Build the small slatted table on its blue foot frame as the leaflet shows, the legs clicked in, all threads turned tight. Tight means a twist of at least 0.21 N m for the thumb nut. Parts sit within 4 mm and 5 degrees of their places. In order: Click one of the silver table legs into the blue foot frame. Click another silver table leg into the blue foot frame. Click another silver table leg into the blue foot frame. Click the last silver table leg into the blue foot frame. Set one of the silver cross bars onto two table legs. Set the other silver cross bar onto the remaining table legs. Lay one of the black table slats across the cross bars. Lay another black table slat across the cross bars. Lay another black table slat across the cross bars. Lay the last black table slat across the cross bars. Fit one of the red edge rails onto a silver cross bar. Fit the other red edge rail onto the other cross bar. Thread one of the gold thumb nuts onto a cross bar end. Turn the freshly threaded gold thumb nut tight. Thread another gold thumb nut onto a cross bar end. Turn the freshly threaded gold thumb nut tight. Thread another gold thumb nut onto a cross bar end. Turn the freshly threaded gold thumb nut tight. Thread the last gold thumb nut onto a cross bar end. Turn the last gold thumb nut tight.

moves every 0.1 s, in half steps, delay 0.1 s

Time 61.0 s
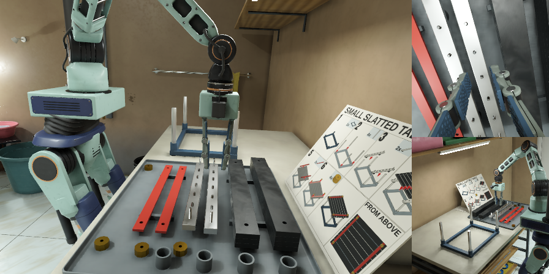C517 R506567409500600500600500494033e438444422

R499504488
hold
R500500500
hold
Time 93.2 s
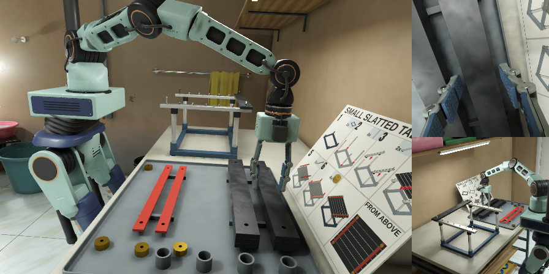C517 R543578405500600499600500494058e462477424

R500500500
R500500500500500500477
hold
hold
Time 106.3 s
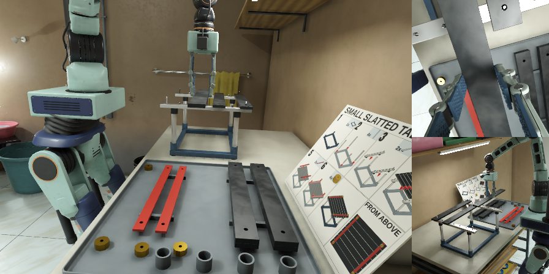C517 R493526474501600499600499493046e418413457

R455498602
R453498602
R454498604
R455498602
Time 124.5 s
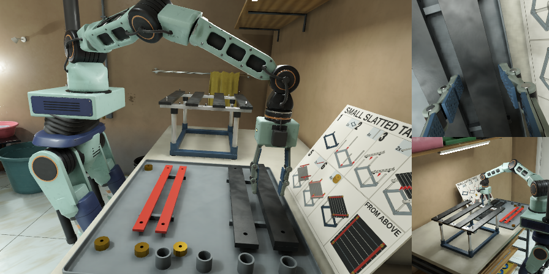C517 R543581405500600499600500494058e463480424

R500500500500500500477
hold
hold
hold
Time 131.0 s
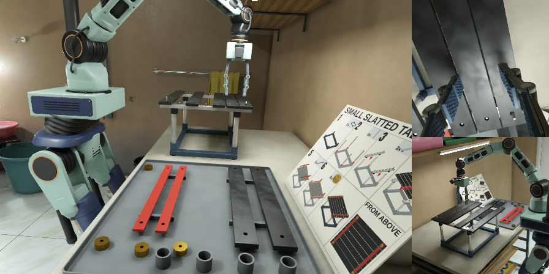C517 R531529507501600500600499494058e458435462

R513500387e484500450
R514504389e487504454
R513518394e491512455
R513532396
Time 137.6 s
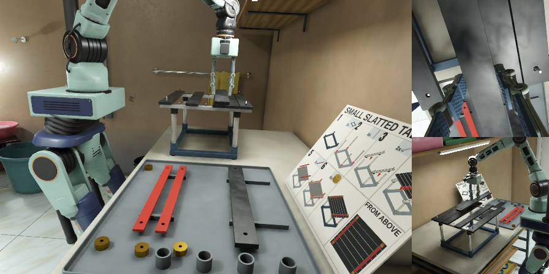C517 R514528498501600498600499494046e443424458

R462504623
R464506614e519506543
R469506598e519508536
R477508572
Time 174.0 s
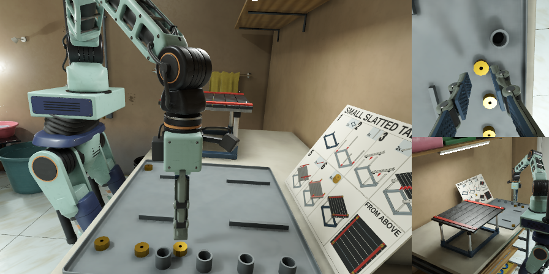C517 R488576356500600500510500400032e432462406

hold
R502518501
R502536501
R502544500
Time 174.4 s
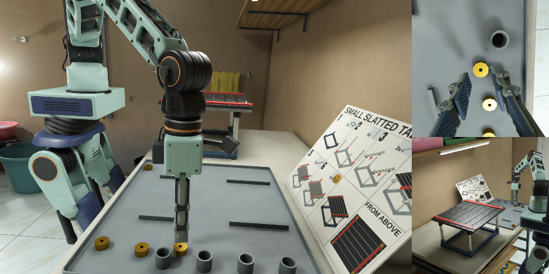C517 R488580356500600500510500400032e433464406

R500540500
R498532500
R500520500
R502510500
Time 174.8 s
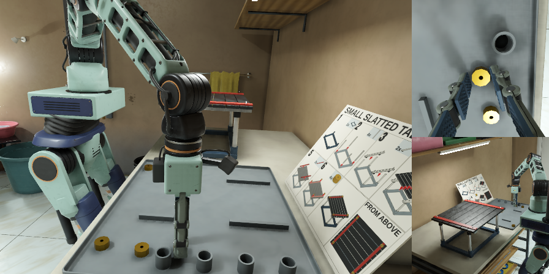C517 R488587356500600500510500400032e434468404

hold
hold
R500498500500500500486
hold
R500500500
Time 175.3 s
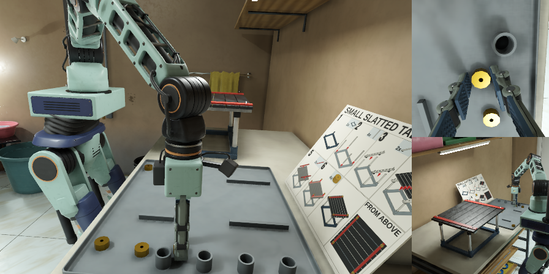C517 R488587356500600499510499400031e434469405

hold
hold
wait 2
R500500500500500500490
hold
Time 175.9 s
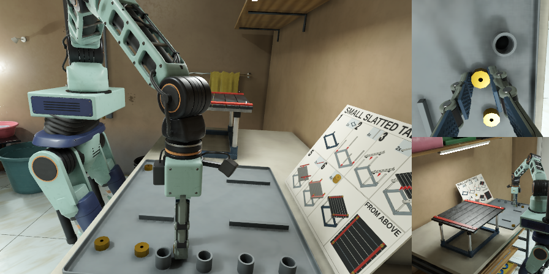C517 R488587356500600499510499400026e434469405

hold
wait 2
R500480500
R501458504500498500500
R509442529500486500500
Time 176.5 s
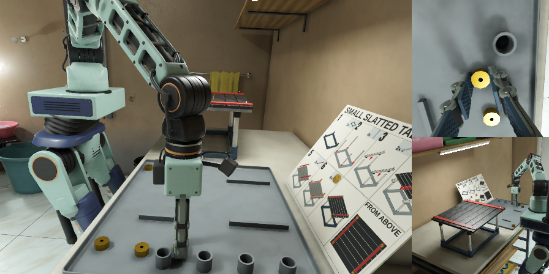C517 R488584356500600499510499401026e433466405

R521438559500470500500
R532442587500452500500
R539448606500436502500
R538452612502430501500e499452531
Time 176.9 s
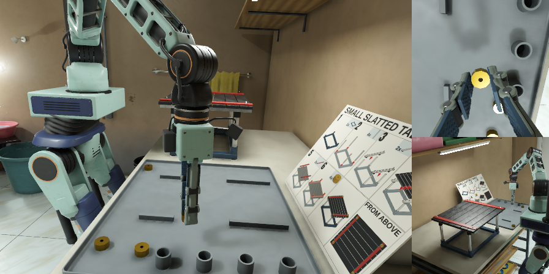C517 R493573367501600499531498405026e432455410

R539452614502428501500e497458528
R539452614502430501500
R540454614502430501500
R540454612502430500500
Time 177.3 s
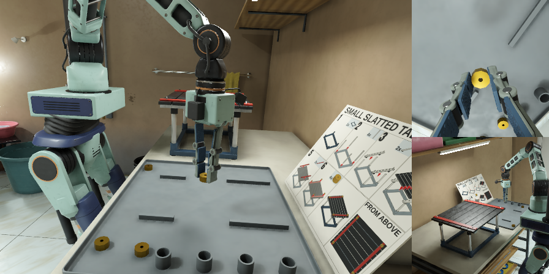C517 R502561395500600499579499439026e433443420

R540454614502430500500
R540454614502430500500
R540454614502430501500
R539454614500430502500
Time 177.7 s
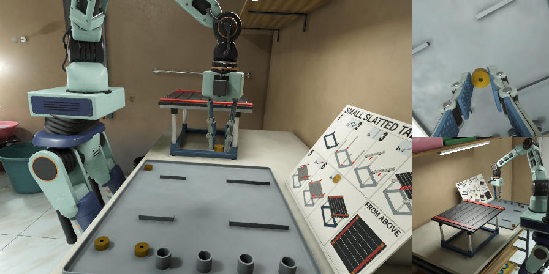C517 R511552419500600499599500488026e436437427

R540454614500430500500e520494524
R540454614502430500500
R540454612502430500500
R540454614502430500500
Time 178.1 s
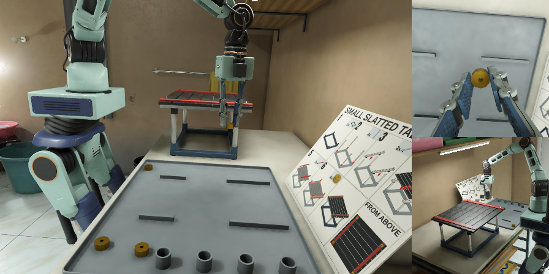C517 R520541444500600499592500540026e442436433

R541454616502430500500
R540454614500430500500
R540456612500432500500
R536460604502450500500e544518536
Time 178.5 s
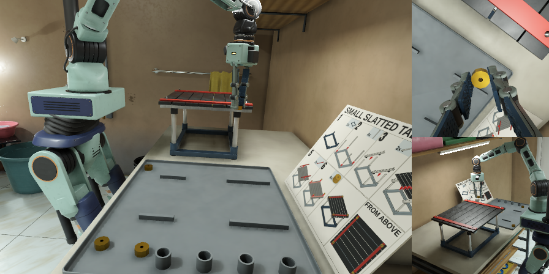C517 R528532466500600499564501577026e448438439

R533466591501470498500e540516537
R526476570
R519484551500496500500
R509496527
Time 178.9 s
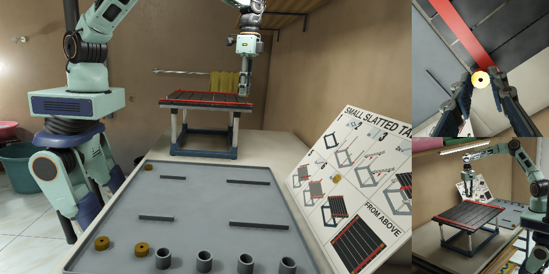C517 R535525486501600499542500591026e457441447

R502504510
hold
hold
hold
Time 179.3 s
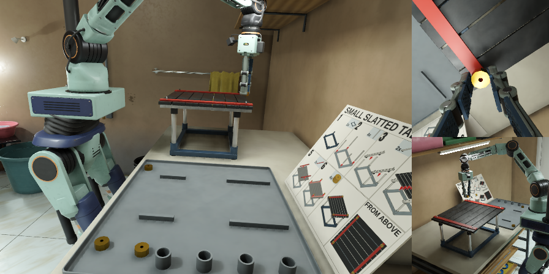C517 R536525489500600499541500591026e459442449

R506512492
R509522487500500498500
R508522490
R503514497
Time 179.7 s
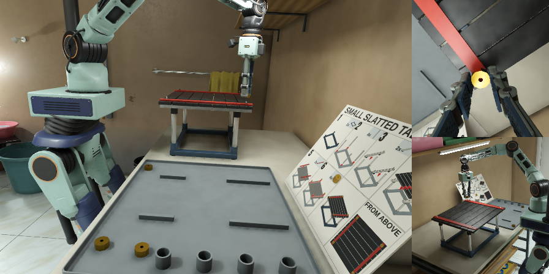C517 R537528488501600499541500591026e460443449

R500512500
R500512500
R500512500
R500510500
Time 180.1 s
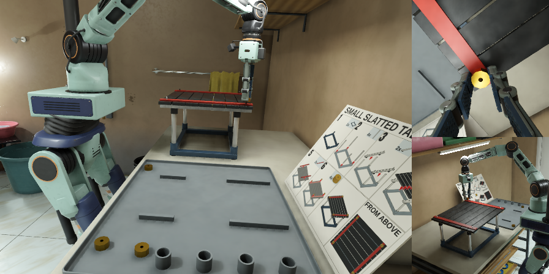C517 R537530488501600499541500591026e460444448

R500506500
R500502500500508500500
R500504500500544500500
R500504500500582500500
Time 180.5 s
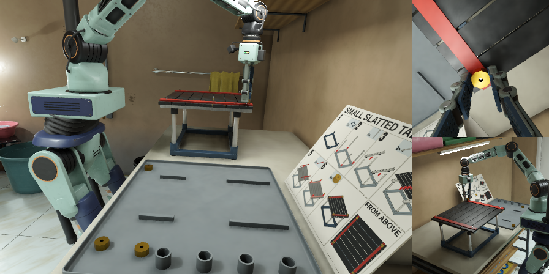C517 R537531488501600499543500590026e461444448

R500504500500600500500e494482518
R500504500500604500500
R500504500500606500500
R500504498500604500500
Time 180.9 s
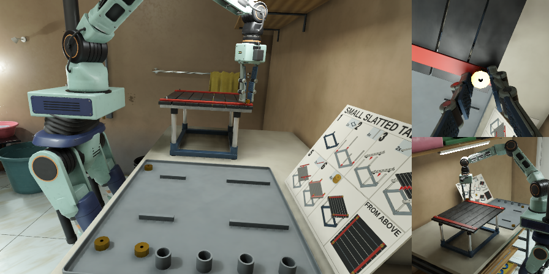C517 R537531488501600500590499543026e460440453

R500504498500604500500
R498504499500606500500e493486522
R498504499500606500500
R498504499500604500500
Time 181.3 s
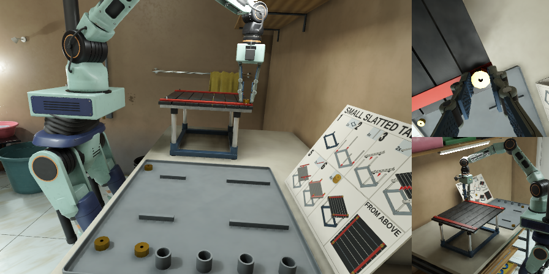C517 R538531488501600500591499459026e458436459

R498504499498606500500
R498504499498604500500
R496504499500604500500
R496504499500606500500e497490521
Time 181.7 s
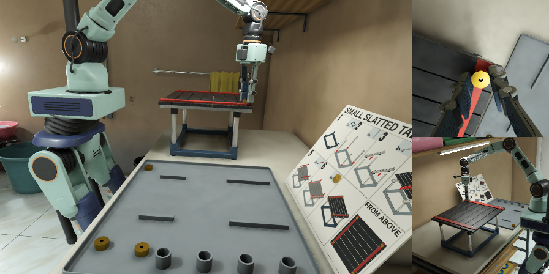C517 R538531488501600500536499407026e457433466

R496504499500606500500
R496504499500604502500
R496504501500604502500
R496504501500604502500
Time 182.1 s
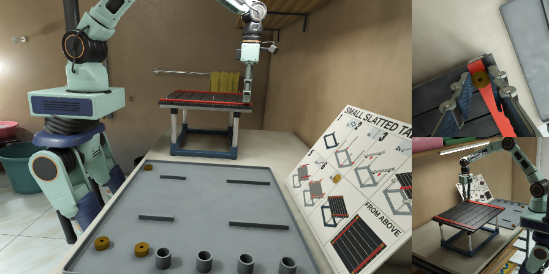C517 R538532488501600500460500408026e456431471

R496504501500606500500
R496504501500606500500
R498504500500604500500e498498519
R498504500502604500500
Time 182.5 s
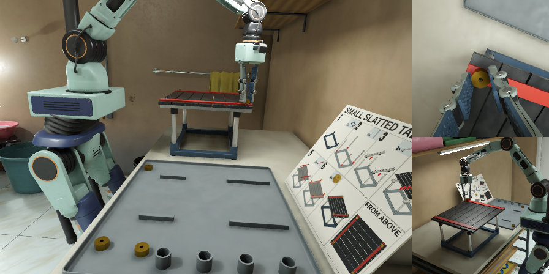C517 R537532488501600499407501463026e456430477

R498504500502604500500
R499504502500606500500
R499504502500606500500
R499504502500604500500
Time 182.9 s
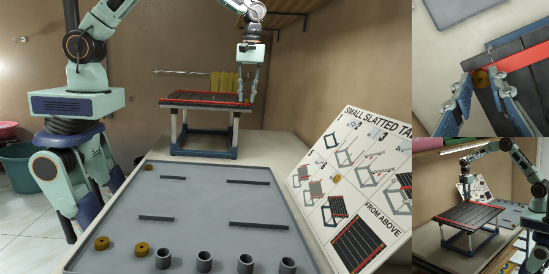C517 R537532488501600499408501539026e456430482

R500504500500604498500
R500504500500598498500
R500504500500562500500
R500504500500524500500
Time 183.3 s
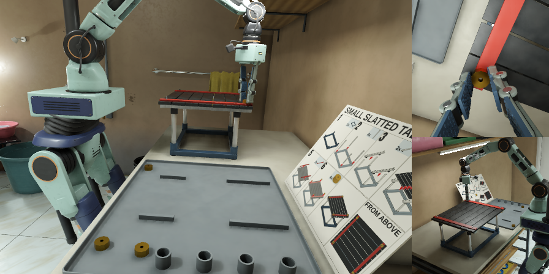C517 R537532488501600500451501587026e455430486

hold
hold
R500504500500500500510
R500504500500500500509
